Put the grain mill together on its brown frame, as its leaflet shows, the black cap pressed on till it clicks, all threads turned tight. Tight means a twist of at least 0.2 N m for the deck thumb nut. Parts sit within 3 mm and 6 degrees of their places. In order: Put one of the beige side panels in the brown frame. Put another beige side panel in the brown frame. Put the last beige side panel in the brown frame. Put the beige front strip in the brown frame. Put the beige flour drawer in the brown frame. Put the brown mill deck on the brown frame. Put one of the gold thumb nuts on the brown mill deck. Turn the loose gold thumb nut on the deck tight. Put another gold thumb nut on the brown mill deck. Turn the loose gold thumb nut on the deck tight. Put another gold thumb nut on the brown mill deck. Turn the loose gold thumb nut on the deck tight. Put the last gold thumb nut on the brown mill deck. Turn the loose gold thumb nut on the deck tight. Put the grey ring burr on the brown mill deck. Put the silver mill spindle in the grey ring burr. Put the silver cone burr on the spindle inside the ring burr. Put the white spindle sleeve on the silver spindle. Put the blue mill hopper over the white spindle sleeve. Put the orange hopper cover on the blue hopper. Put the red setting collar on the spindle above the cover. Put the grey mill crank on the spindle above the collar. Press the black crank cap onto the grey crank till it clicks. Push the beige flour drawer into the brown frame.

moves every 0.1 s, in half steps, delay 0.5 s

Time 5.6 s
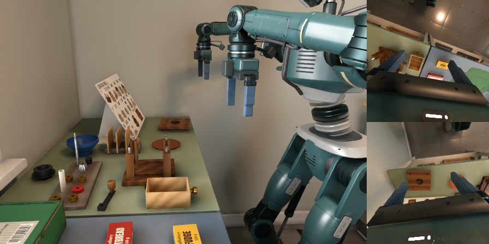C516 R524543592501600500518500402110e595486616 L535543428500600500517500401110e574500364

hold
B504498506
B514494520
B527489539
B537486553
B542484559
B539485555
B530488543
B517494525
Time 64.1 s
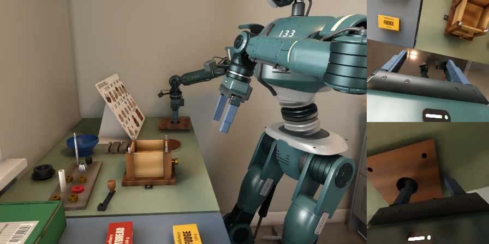C516 R490606622500600500505500600077e561531611 L524555434469595499495500600101e568508365

hold
hold
hold
R500494500
R500480500
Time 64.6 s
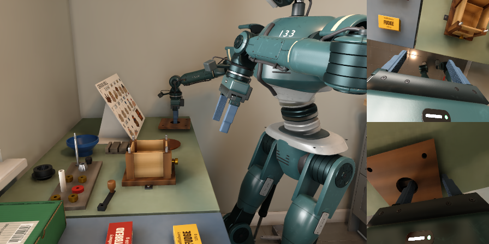C516 R490606622500600500505500600055e561531611 L524555434469595499495500600101e568508365

R497460490500498500500
R494442472500492500500e510490503
R490428446500482500500e504492502
R485426419500474500500e495488504
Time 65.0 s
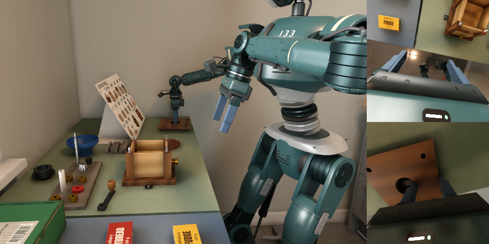C516 R490606622500600500505500600053e561531611 L524555434469595499495500600101e568508365

R479432398499468498500e479482505
R476444386499464498500e464480505
R475454382497462500500e452478503
R475460379497462500500e441470501
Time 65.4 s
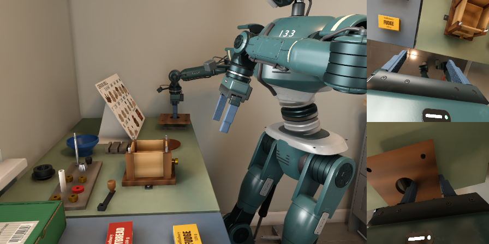C516 R488592614499600501496499600053e563529611 L524555434469595498495500600101e568508365

R474466377498462501500e426454497
R474470375500460500500e412436493
R476474373499460498500e401436481
R476476373497460500500
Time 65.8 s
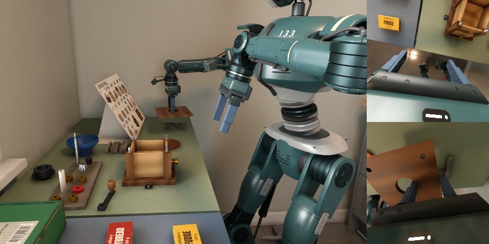C516 R483582593500600500473499596053e556525612 L524555434469595499495500600101e568508365

R474478375497460500500
R474480375497460500500
R473480373499460498500
R473480373499460498500
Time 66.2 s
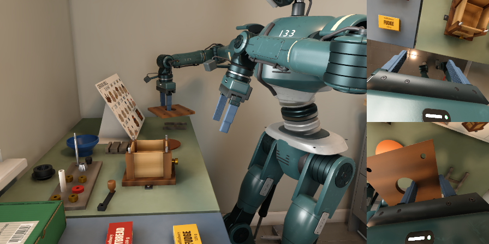C516 R478576567500600501446499584053e538513611 L524555434469595498495500600101e568508365

R473482373497460500500
R474486375498460501500
R474488375498460501500
R473490373497460500500
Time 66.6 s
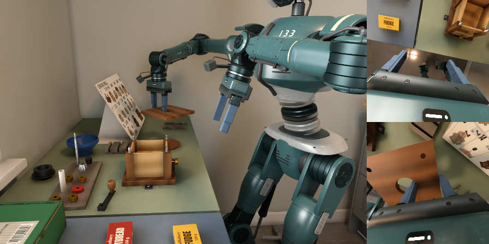C516 R472571536501600500421500562053e515502599 L524555434469595498495500600101e568508365

R473496373499460498500
R474504375500460500500
R474514380498460501500
R475520389498464501500
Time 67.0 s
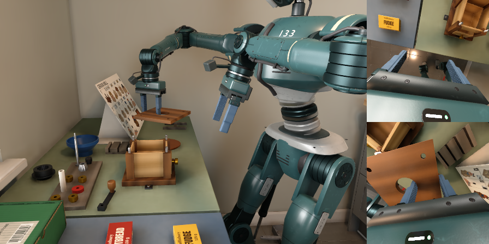C516 R466569510500600500407500536053e497495579 L524555434469595498495500600101e568508365

R481522410500472500500
R486516438500480500500
R491508467498488501500
R493502488
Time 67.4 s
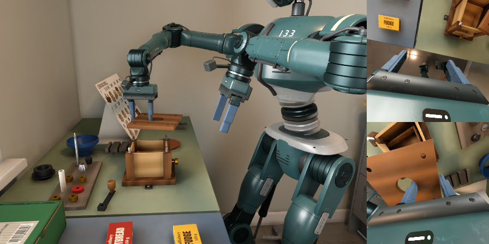C516 R461571483501600500400501507053e487495554 L524555434469595498495500600101e568508365

hold
hold
R500498503
hold
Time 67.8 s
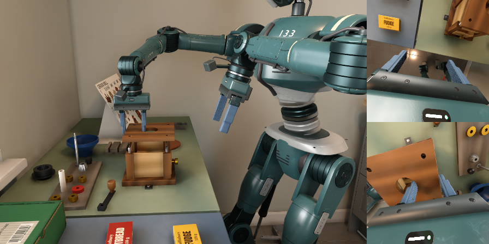C516 R458574472501600500400501494053e484499539 L524555434469595499495500600101e568508365

hold
R500498503
hold
hold
hold
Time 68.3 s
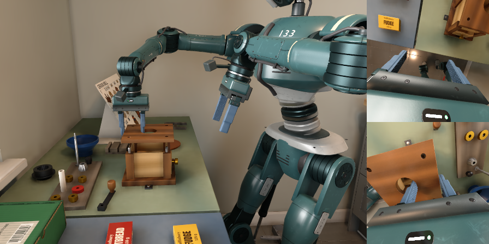C516 R458574471500600499400500494053e484499539 L524555434469595499495500600101e568508365

R500516500499500498500
R500532500e499510496
R500534500
R500524497
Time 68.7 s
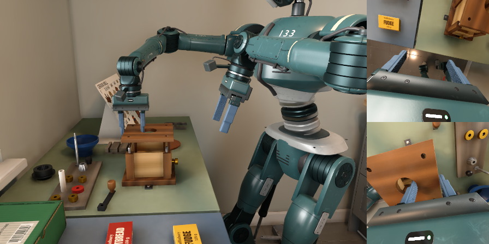C516 R458574472500600499400500494053e484499539 L524555434469595499495500600101e568508365

R502514499
hold
R500498500499500498500
hold
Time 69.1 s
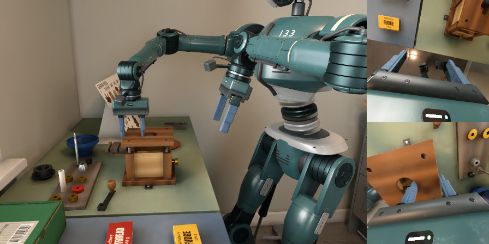C516 R458579472501600499400501494053e484501538 L524555434469595499495500600101e568508365

hold
hold
hold
hold
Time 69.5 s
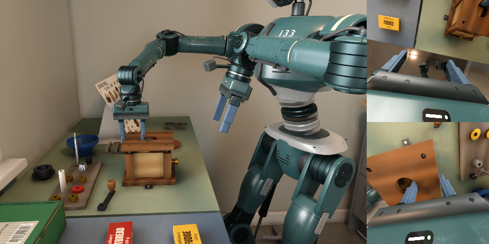C516 R458581471501600499400501494053e484502538 L524555434469595499495500600101e568508365

R502500499
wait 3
R500512500
R500526500
R500522500
hold
hold
R500500500
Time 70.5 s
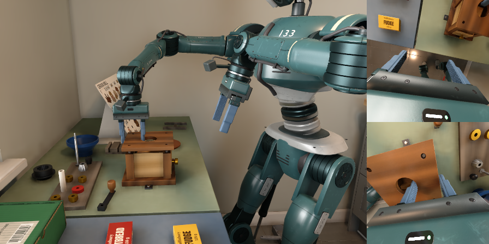C516 R458582471501600498400501494053e484502538 L524555434469595499495500600101e568508365

hold
hold
hold
R500500500500500500511
hold
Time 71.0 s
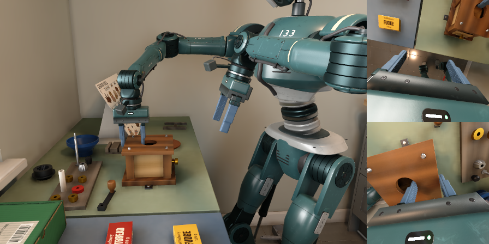C516 R458584471501600498400501495053e484504537 L524555434469595499495500600101e568508365

hold
hold
R500494500
R501480502
R498460507
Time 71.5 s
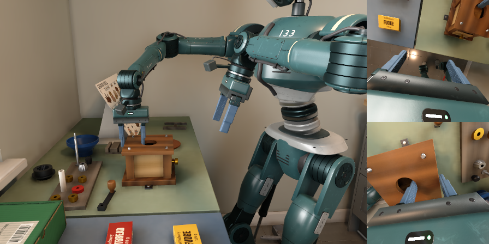C516 R458584471501600498400501495063e484504537 L524555434469595499495500600101e568508365

R491440522
R483430545
R472436570
R466450585
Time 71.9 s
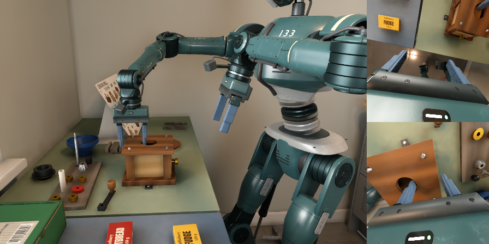C516 R458582471501600499400501494064e484503538 L524555434469595499495500600101e568508365

R466468582
R475486563
R486510535
R495522514
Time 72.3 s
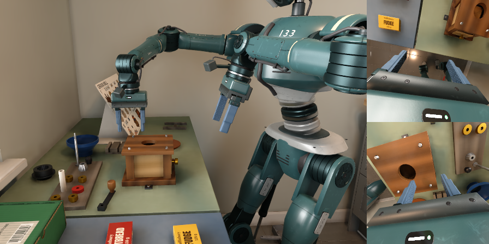C516 R454569480501600498400500494064e485497547 L524555434469595499495500600101e568508365

hold
hold
R500500500
hold
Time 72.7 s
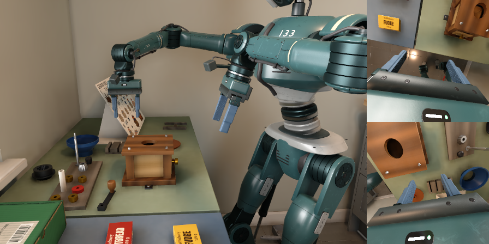C516 R449566494501600498400501494064e487496557 L524555434469595499495500600101e568508365

B500501502
B502507510
B504516522
B506524533
B508528540
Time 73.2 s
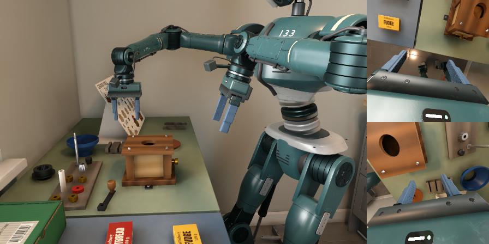C516 R449568494501600498400501494064e487497557 L524555434469595499495500600101e568508365

B508528541
B507525537
B505519527
B502510515
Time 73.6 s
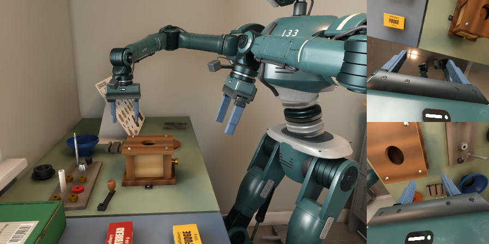C516 R450568480501600498401501489064e485497545 L528555424469595497490500599101e576508357

B503506510
B509509519
B518518534
B524524547
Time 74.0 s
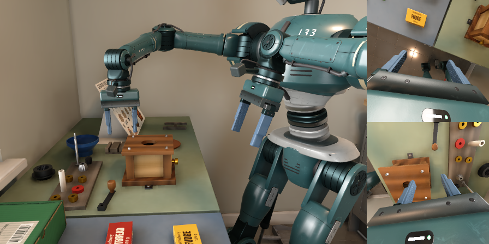C516 R454568453501600499402501478064e481497522 L537555406469595494479500598101e592508345

B525526549
B521522541
B513514525
hold
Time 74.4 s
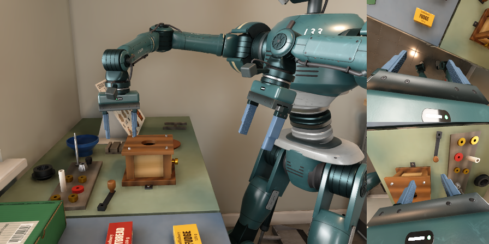C516 R454568440501600498404501472064e478497509 L540555398470595491473500596101e599508339

hold
hold
hold
hold
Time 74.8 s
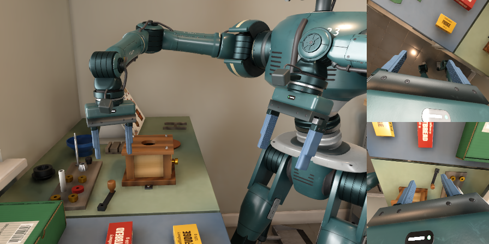C516 R457568409501600499408501461064e472497481 L548555377471595489462500592101e613508327

hold
hold
hold
hold
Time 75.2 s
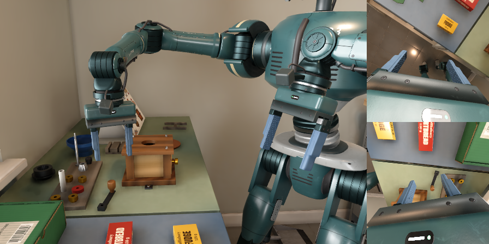C516 R457568410501600499408501461064e472497482 L548555378471595488462500593101e613508328

R479512523500494500474
R457526547500486500500
R438540571500480500500
R428546581500476500500
R421550588500474500500
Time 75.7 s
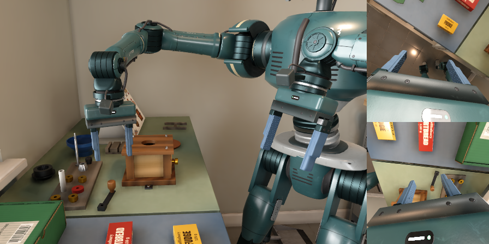C516 R457568410501600499408501461064e472497482 L548555378471595488462500593101e613508328

R419550589500472500500
R419550589501472502500
R423550587501474502500
R431554578500476500500e503524515
